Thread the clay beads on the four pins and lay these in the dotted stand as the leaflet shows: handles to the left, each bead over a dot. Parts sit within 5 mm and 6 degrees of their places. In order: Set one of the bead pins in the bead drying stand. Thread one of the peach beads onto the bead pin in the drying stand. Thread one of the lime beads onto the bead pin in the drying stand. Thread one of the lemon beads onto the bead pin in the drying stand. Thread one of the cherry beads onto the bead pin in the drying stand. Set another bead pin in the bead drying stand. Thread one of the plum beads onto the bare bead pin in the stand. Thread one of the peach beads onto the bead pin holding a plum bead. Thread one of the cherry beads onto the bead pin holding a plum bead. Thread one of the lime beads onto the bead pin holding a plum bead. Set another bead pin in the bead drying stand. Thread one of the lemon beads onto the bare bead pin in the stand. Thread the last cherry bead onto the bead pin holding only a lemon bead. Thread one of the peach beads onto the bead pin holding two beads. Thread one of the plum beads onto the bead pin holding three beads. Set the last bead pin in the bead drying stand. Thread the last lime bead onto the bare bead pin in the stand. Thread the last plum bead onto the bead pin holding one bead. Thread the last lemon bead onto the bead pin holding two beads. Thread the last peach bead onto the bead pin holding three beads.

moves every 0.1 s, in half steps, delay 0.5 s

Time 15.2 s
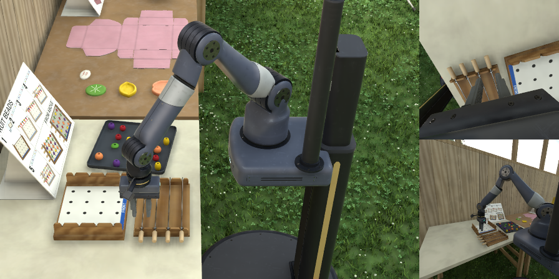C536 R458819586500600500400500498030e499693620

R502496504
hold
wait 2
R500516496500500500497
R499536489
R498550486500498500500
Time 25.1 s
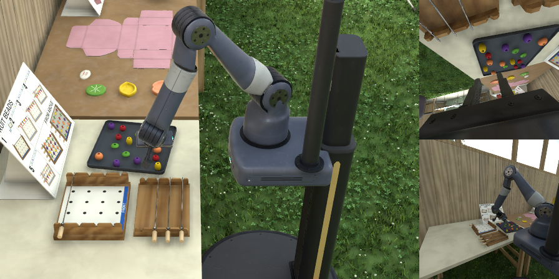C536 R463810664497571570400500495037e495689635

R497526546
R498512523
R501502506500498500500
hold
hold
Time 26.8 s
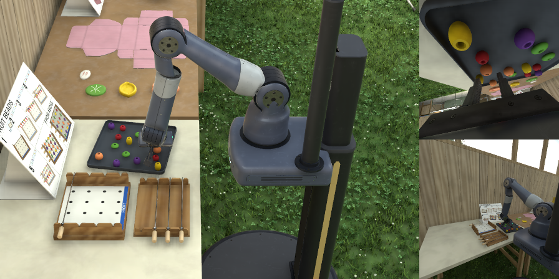C536 R461832691496571571400501494037e475706652

hold
R501500502500500500463
hold
hold
hold
R502494499498500501500
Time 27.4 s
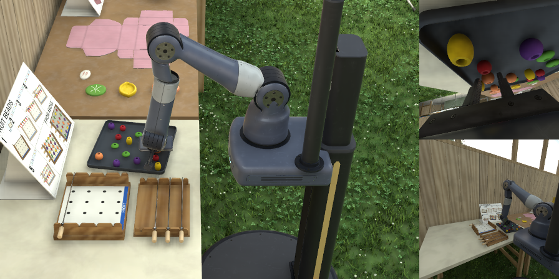C536 R461835691496571571400500494037e474710652

R502472499494500501500
R501446502487500500500
R491428500479502499500
R477424493475502499500
R445446477471500500500
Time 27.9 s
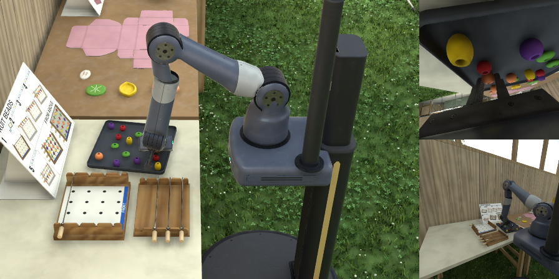C536 R461836691496571570400500494026e473710652

R417476464469500499500
R403492460469500499500
R400498457469500499500
R402498458469500499500
R402498458469500499500
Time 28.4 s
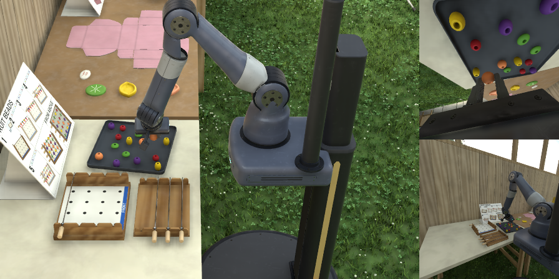C536 R457820690497582557400500495026e485693658

R402500458467500500500
R404500457469500499500
R406500456469500499500
R410502456467500500500
R434506463465502501500
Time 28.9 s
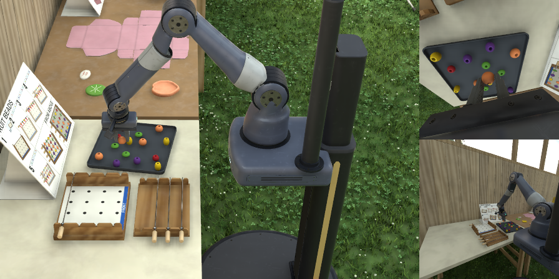C536 R430818678499595531400500496026e484694661

R457512470462502500500
R475514474462500500500
R483516475462500498500
R491518476462502498500
R496518478462502498500
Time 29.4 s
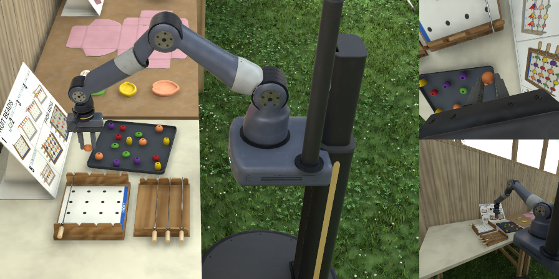C536 R405818665500600500400500496026e474707664

R499518479462502498500
R500518478462502498500
R500518478462500500500
R501518479462500500500
R503514483469502499500
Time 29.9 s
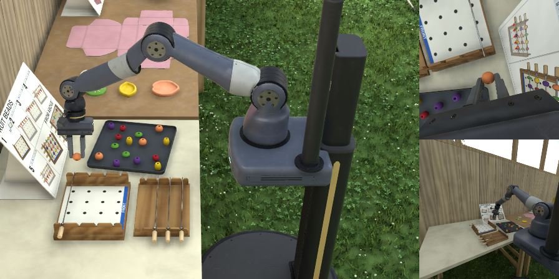C536 R398822658501594465400500497026e469719671

R503510488478502500500
R503504492487500500500
hold
hold
hold
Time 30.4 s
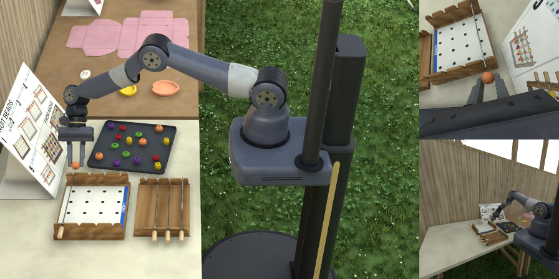C536 R398828652502576435400500497026e465732678

hold
hold
R502498499
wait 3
R503498496
R502496490
R502496486
R501498484
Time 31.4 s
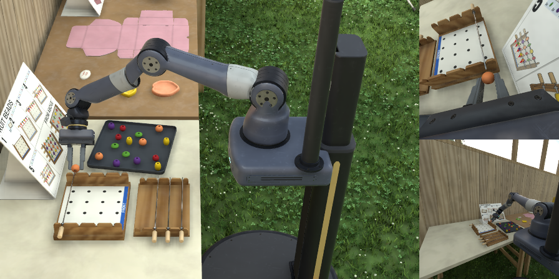C536 R398829650502570429400500497026e465737680

R503500483
R503498483502500499500
R502488490504500500500
R503478496507500501500
R502470499510500502500
R503470496511500499500
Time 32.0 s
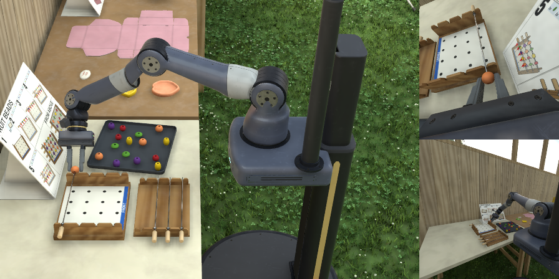C536 R398828647502570429400500497026e465736678

R501474488511498499500
R502484481507500501500
R502494472503500501500
R503502470
R502516466493500499500
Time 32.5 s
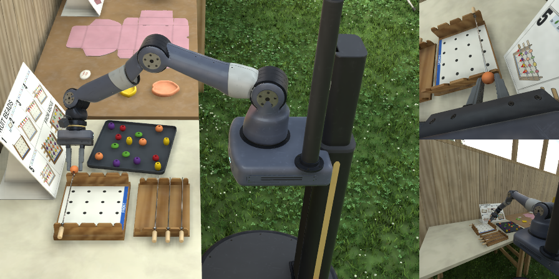C536 R399825645501574433400500498026e465731675

R503526465488500499500
R502530462487500500500
R503524454487500502500
R505514440
R504504425
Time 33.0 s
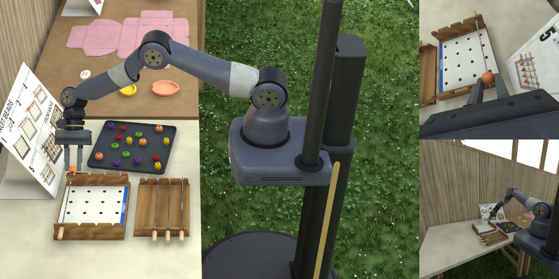C536 R399822639502578437400500497026e466726671

R503500414
R503498414
R503498414
R504498416
R505498427
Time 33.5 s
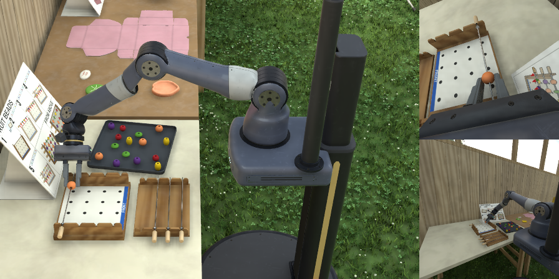C536 R399828626502571429400500497026e464733666

R502498444
R501498469
hold
hold
hold
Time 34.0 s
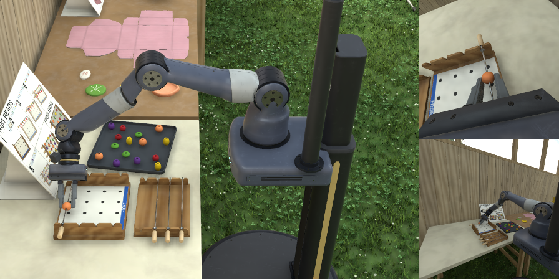C536 R400829602502571430400500497026e464734652

hold
hold
hold
R502496504
hold
